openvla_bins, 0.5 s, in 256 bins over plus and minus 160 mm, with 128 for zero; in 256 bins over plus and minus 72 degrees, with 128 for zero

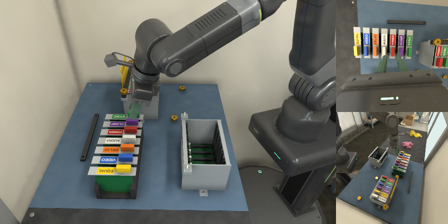R -97 -4 700, -31 69 65, -10 -71 70, 28. Camera 650, 1 -77 -64

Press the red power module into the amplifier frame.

115 146 150 120 134 136 64
